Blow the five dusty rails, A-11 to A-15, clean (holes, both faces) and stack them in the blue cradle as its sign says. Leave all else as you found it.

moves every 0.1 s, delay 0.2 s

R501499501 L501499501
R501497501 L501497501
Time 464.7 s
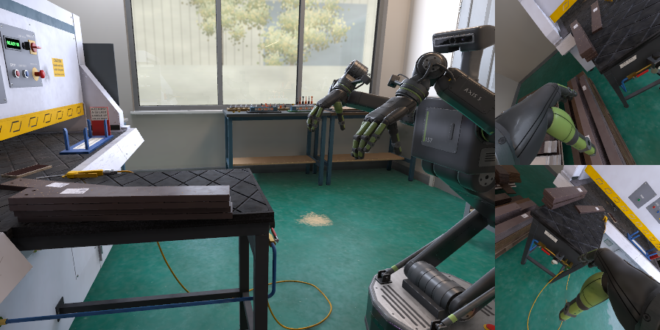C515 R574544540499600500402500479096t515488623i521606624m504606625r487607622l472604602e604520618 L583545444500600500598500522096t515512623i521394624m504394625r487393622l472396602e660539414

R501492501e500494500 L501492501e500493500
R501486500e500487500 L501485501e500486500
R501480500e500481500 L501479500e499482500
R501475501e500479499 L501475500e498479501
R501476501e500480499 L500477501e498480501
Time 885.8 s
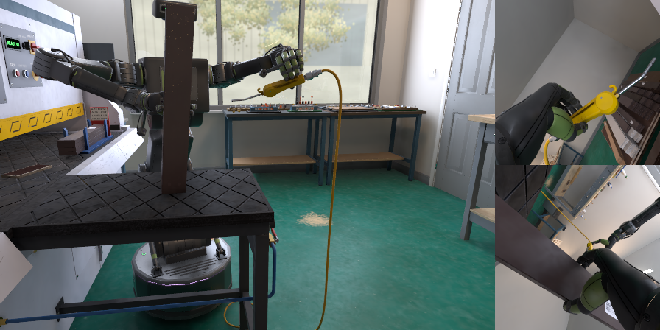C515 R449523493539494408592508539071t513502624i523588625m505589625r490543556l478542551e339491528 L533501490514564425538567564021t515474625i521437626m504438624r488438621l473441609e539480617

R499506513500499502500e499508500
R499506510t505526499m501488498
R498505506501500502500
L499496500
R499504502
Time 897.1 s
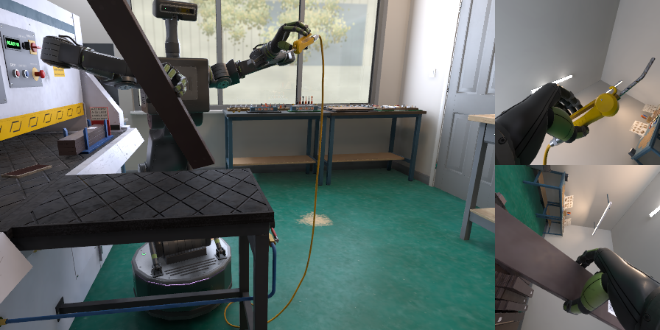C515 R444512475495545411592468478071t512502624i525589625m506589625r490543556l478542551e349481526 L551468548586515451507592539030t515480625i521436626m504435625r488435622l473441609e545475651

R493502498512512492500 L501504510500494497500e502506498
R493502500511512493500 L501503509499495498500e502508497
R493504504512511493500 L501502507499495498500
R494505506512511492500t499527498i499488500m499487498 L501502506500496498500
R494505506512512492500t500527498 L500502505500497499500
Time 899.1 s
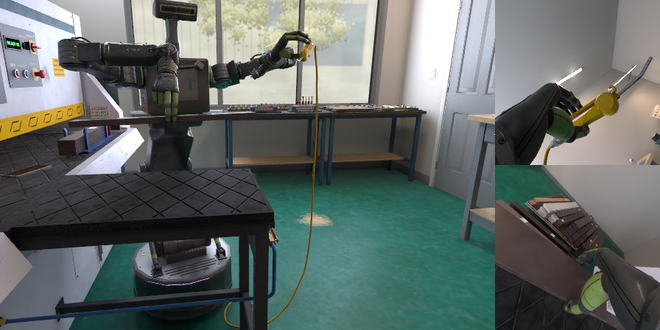C515 R444531503497600495517495402071t511502624i525588626m507589626r490543556l478542551e364485522 L554473556594508467506592540030t516480626i521435626m504435625r488436622l473441609e546478649

R500498505502501499500
hold
hold
hold
hold
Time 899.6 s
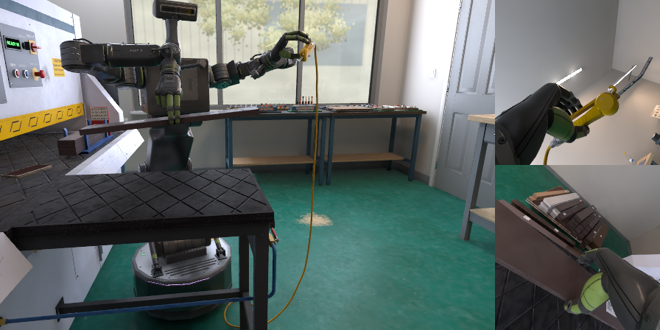C515 R445532507500600500512500401071t511503624i524589626m506589626r490543556l478542551e365485522 L554473556594508467506592540030t516480626i521435626m504435625r488436622l473441609e546478649

Rt502529498
hold
L498498502
hold
hold
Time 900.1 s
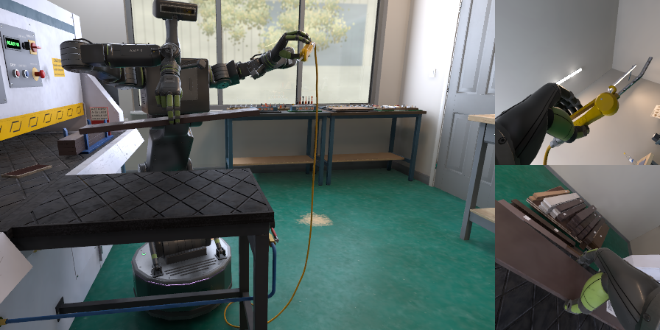C515 R445532507500600500512500401071t511503624i524589626m506589626r490543556l478542551e365485522 L554473556594508467506592540030t516480626i521435626m504435625r488436622l473441609e546478650

Lt499485497r500502499
hold
R499498501498500500500
R500498502495500499500
R502497503491500498500
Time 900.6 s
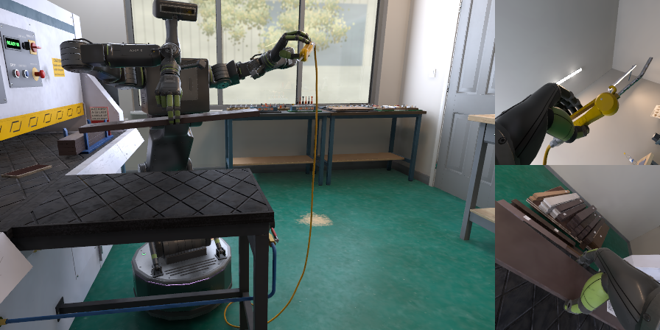C515 R445532507500600500512500401071t511503624i524589626m506589626r490543556l478542551e365485522 L554473556594508467506592540030t515480625i521435626m504435625r488435622l473441609e546478650

R503498504487500498500
R504498504483500498500
R504498505481500498500e515498500
R505498505481500498500e517498500
R505499504481500498500e519500500
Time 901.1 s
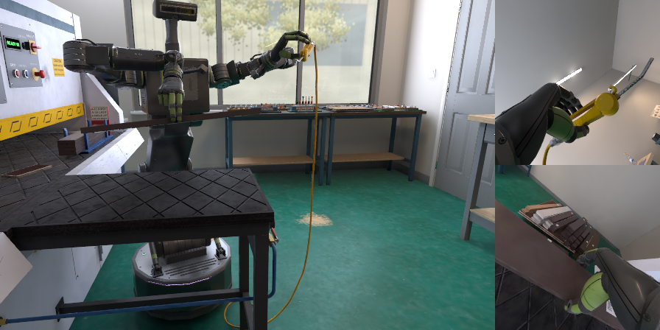C515 R447532507503597477512477403071t511503624i524589626m506589626r490543556l478542551e369485522 L554473556594508467506592540029t515480625i521435626m504435625r488435622l473441609e546478650

R504499504481500498500t502532497i499485499e522502501
R504499505481500497500e522503501
R505499505481500497500e523505501 L498498500
R505500504481500498500e525506502
R505500504481500498500i499486500e532493507
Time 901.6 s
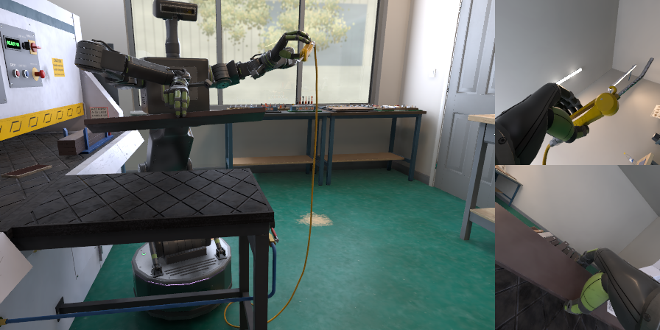C515 R451532508507583444510444418071t511502624i524588626m506588625r490543556l478542551e380486522 L554473556594508467506592540029t515480625i521435626m504435625r488435622l473441609e546478650

R505501505481500497500t502531498i499487500m500486498e546466518
R504499504483500498500e556454530
R502498502486501498500e553460534
R501497501490501499500e539477528
R499498500494501499500e522488517
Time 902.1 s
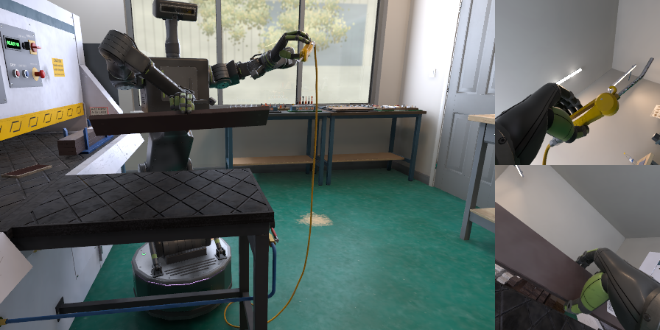C515 R454533509510560420508420441071t511502624i525588626m506588625r490543556l478542551e404472532 L555473556594508467506592540029t515480625i521435626m504435625r488435622l473441609e546478650

Rt502533497i499487499
hold
R498498501500500500500
hold
Rt503531498i499488500
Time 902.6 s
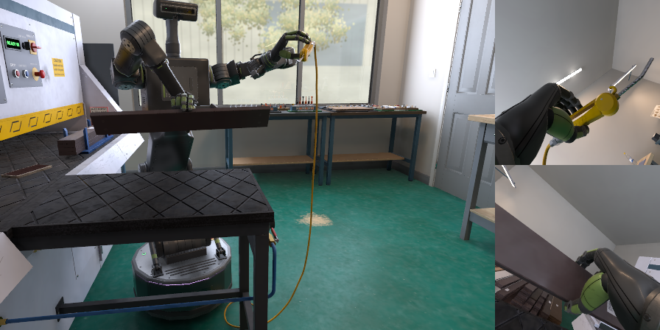C515 R454532509510553416506415447071t511501624i525587625m507588625r490543556l478542551e410469537 L554473556594508467506592540029t515480625i521435626m504435625r488435622l473441609e546478649

R498497501502500501500
R497497501505500501500t503530498i499489500m499488498e489499494
R495497500509500501500e479499489
R494497499513500501500i499488500e470500486
R493496498517500502500t502531498m500487498e463497486
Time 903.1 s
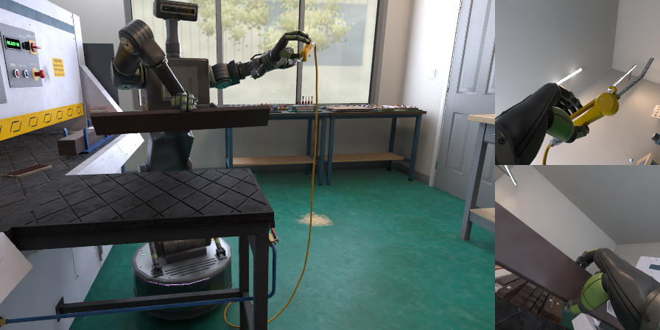C515 R454532509510557419507418443071t512501624i525587626m506588625r490543556l478542551e405469534 L555473556594508467506592540029t515480625i521435626m504435625r488435622l473441609e546478649

R492495498518500502500e464493490
R492495498519500502500e467489495
R493495498519500502500t502532497i499487499e468490497
R493495498519500502500e469491498
R493496497519500502500e470494498
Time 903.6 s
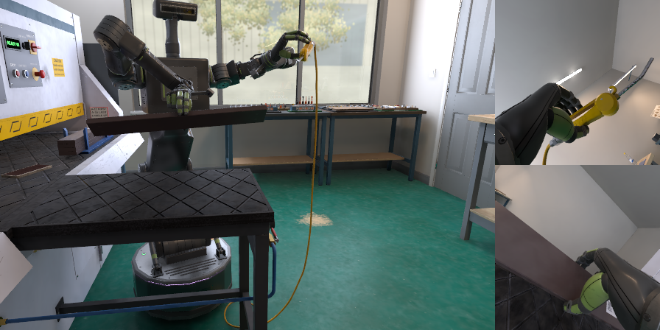C515 R451532508507581441509441420071t512501624i525587626m506588625r490543556l478542551e387465530 L554473556594508467506592540029t515480625i521435626m504435625r488435622l473441609e546478650

R492496497519500502500e472497498
R492496497519499502500t501530498e475499499
R493496497519499502500t501529498i499488500e479500500
R493497497519500503500e482502499
R493497497517500502500t502528498m499488498e486504499
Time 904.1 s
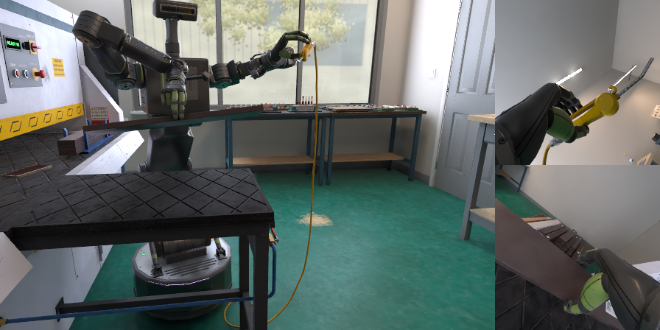C515 R448532508504596473512473404071t512502624i525588625m507588626r490543556l478542551e372464529 L554473556594508467506592540029t515480625i521435626m504435625r488435622l473441609e546478649

R494497498514500502500e490503499
R495498499509500501500e495502500
R497497499505500500500
R498497500502500500500
hold
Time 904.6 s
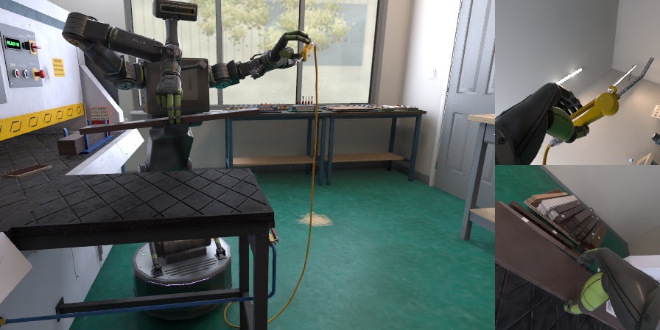C515 R445532507500600499512498401071t511502624i525588625m506589626r490543556l478542551e366465528 L554473556594508467506592540029t515480625i521435626m504435625r488435622l473441609e546478650

hold
hold
hold
hold
R498498500
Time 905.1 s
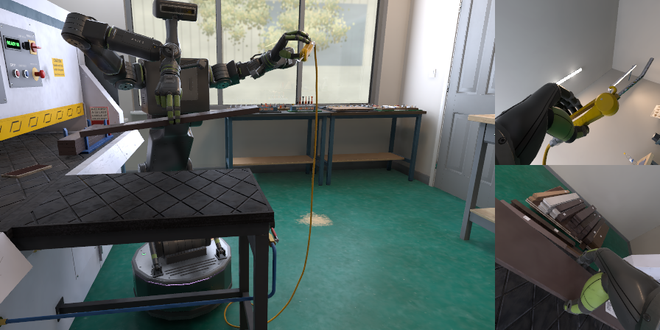C515 R445532507500600500512500401071t512502624i525588625m506589626r490543556l478542551e366465528 L554473556594508467506592540029t515480625i521435626m504435625r488435622l473441609e546478650

Lt498486498r500501500
hold
R498497501
hold
hold
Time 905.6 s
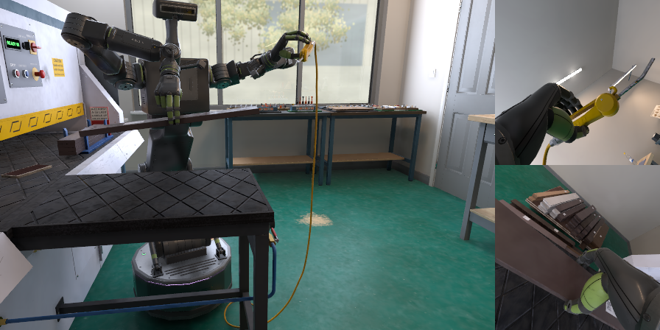C515 R445532507500600500512500401071t512502624i525588625m506589626r490543556l478542551e366465528 L554473556594508467506592540030t514480626i521436626m504435625r488435622l473441609e546478650

hold
hold
hold
Lt500486497r500503499
B499500498
B498499494
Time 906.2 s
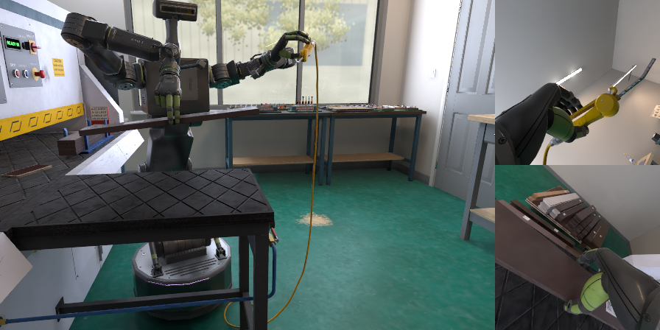C515 R445532507500600500512500401071t512502624i525588625m506589626r490543556l478542551e366465528 L554473556594508467506592540030t514480626i521436626m504435625r488435622l473441609e546478650

B495498487
B492498480
B489497472
B487496466
B485495460
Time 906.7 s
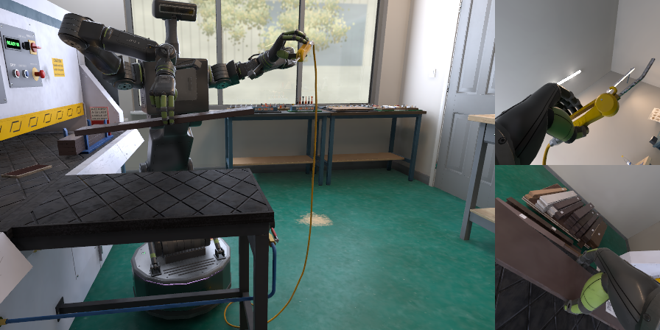C515 R437532507500600500508500400071t512502624i525588625m506589626r490543556l478542551e358465534 L549473552592508463508592540030t514480625i521436626m504435625r488435622l473441609e545478645

B483495454
B480494448
B478494442
B476493438
Lt501486498r500502499 B474493432
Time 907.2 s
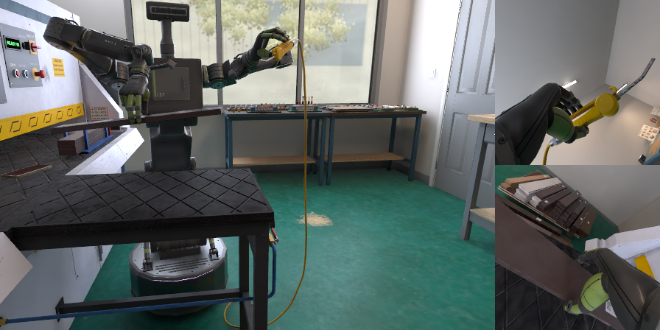C515 R409532513500600500491500400071t512502624i525588625m506589626r490543556l478542551e334465554 L527473538585508448514592538030t514480625i521436626m504435625r488435622l473441609e538478629

B473493429
B472493425
B470492423
Rt503526499i498488500m500487498 B469492419
B469492418
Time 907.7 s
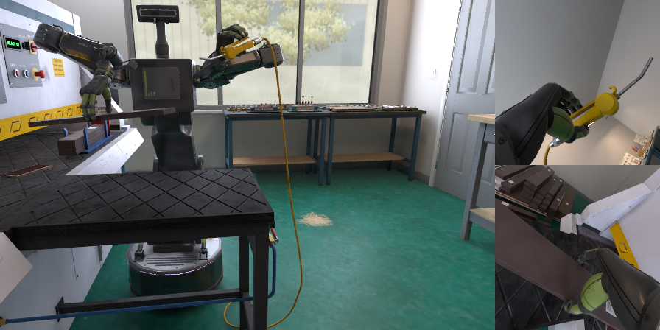C515 R368532531500600500465500406071t511502624i525588625m506589626r490543556l478542551e306465591 L488473524568508427524592533030t515480626i521435626m504435625r488435622l473441609e522478608

B468492416
Rt502527498i499487500 B467491415
Rt501529498i499486500m500486498 B467491415
Rt501530498i499485500 B467492415
B468492417
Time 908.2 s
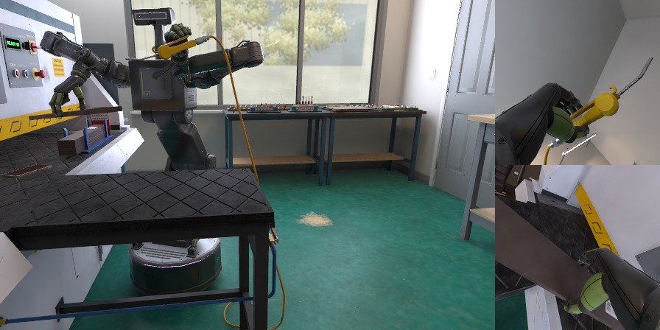C515 R327532565500600500438500422071t513502624i524589625m506589626r490543556l478542551e287465642 L440473521542508410532592524030t515480626i521435626m504435625r488435622l473441609e498478591

B469492418
B470492421
Rt502531497i498485499m500484497 B470492422
Rt502532497 B472493426
B473493430
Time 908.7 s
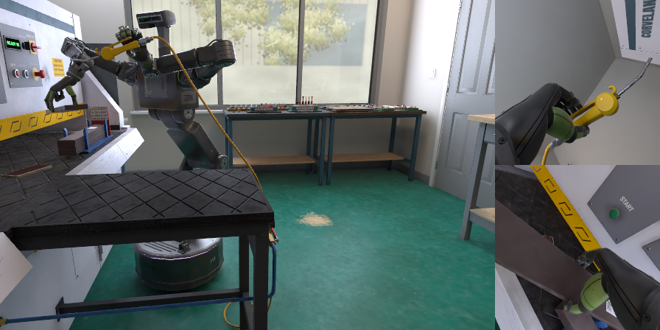C515 R300532609500600500417500445071t512503624i525588626m507589626r490543556l478542551e285465694 L393473533513508401538592513030t516481626i521435626m504435625r488435621l473441609e471478582

Lt497485498i499506499r500501500 B475493435
B477493439
Rt502531497m499485497 Lt495485497 B479494444
B480495449
Rt502530498i499486500 B482495455
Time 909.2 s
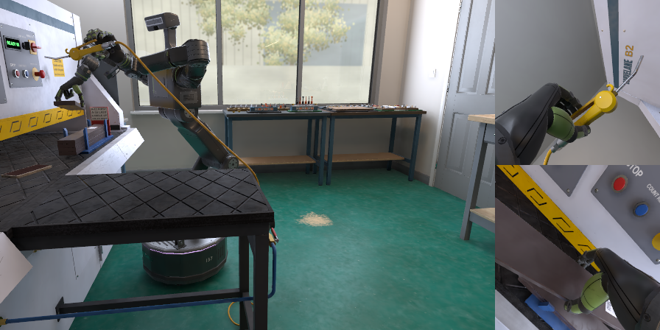C515 R289532650500600499406500467071t511503624i524588625m507589625r490543556l478542551e294465734 L360473553488508401540592503031t517481626i520434627m504435625r488436621l473441609e448478581

B485496462
Rt502529498i499487500m500486498 B489496469
B491497475
Rt502531497i499485499m500485497 B493498481
B496499488
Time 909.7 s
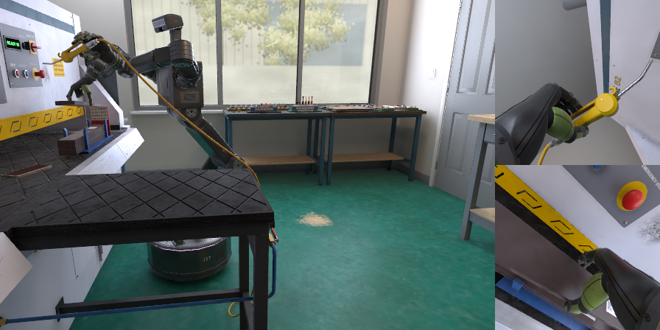C515 R287532675500600499402499481071t511502624i524588626m506589625r490543556l478542551e304465756 L344473569473508404540592497030t514480625i520435627m504435625r488435622l473441609e435478583

hold
hold
hold
Rt503529498i498486500m499486498
Ri498487500 Lt500486498
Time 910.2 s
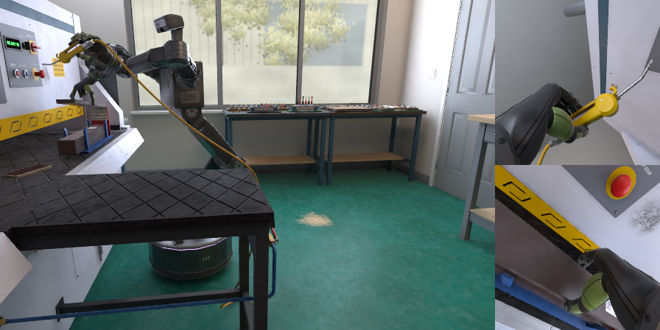C515 R287532680500600500401500484071t511503624i525588625m507589625r490543556l478542551e306465759 L340473572470508405540592496030t514480625i520435627m504435625r488435622l473441609e433478583

Rt502528498
Rt502529498
Rt501530498i499485500m500485498
hold
hold
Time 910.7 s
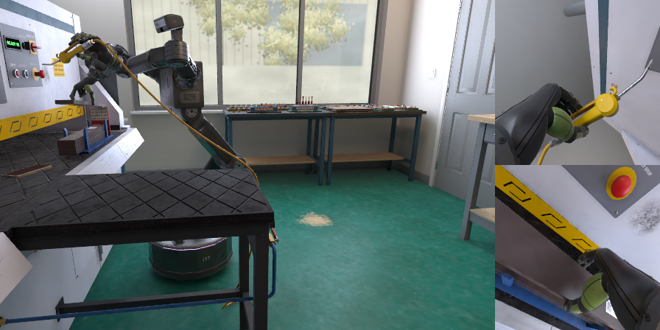C515 R287532680500600500401500484071t512503624i524589625m506589625r490543556l478542551e306465759 L340473572470508405540592496030t514480626i520435627m504435625r488435622l473441609e433478583

Rt502531497i499485499 L501498502
Rt502533497i499484499m500484497
Rt503534496m500483497 Lt501485498
Rt503533496
hold
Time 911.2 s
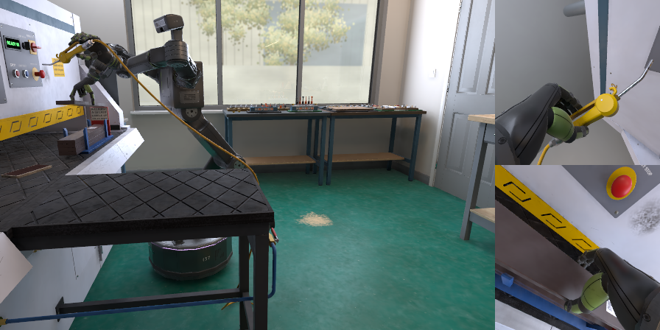C515 R287532680500600500401500484071t511503624i524588626m506589625r490543556l478542551e306465759 L340473572470508405540592496030t514480626i520435627m504435625r488435622l473441609e433478583

Rt503531497i499485499m499484497
Rt502530498i499486500m499485498
Rt502526499i499487500m499487498
R499500502502501501500t502525499i499488500
R496504502503501501500
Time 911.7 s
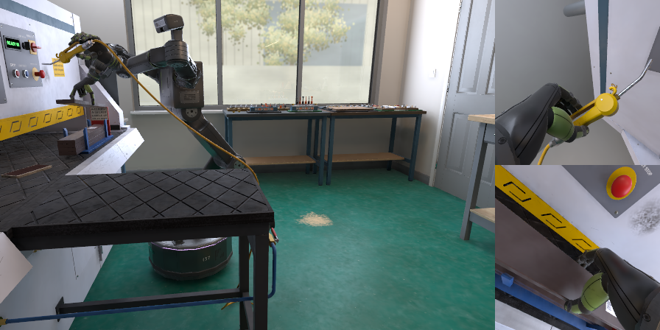C515 R287532680500600500401500484071t511503624i525588625m506589625r490543556l478542551e306465759 L340473572470508405540592496030t514480626i520435627m504435625r488435622l473441609e433478583

R492514502505501501500t503527499m500487498
R490523503507502502500t502528498i499487500m500486498
R491532504506502502500t503530498i498486500m500485498
R494538505504502502500t502532497i498485499e494517485
R497538505503501501500m499484497e494517488
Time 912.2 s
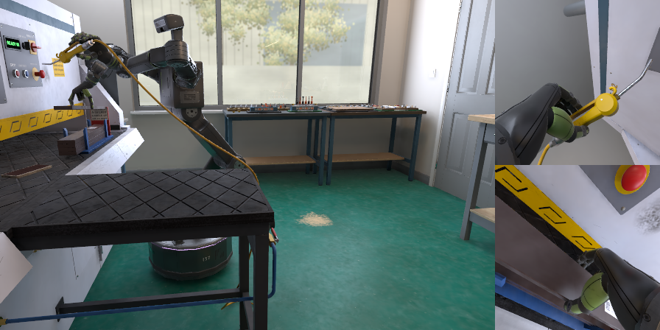C515 R283540681497600508401499487071t512502624i525589626m506589626r490543556l478542551e304469753 L340473572470508405540592496030t514480626i520435627m504435625r488435622l473441609e433478583

R499534505e495517491
R501528503e496515493
R501523503e496515496
R500518503t502530498i499486500m500486498e497512497
R500514505e498509499
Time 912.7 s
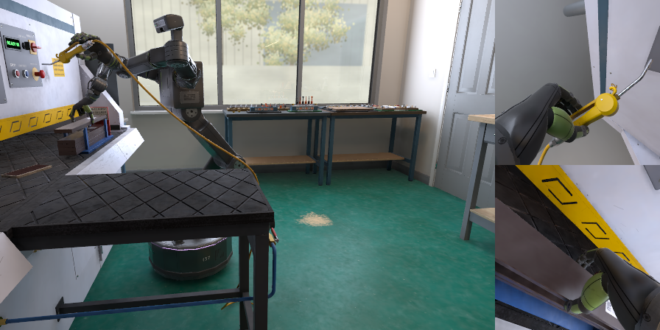C515 R282560682497599512401498488071t512502624i524588625m506589625r490543556l478542551e301478748 L340473572470508405540592496030t515480626i520435627m504435625r488435622l473441609e433478583

R500509507e499505500
R500504508
R499501508t501531497m499485497
R499500508
R499500508
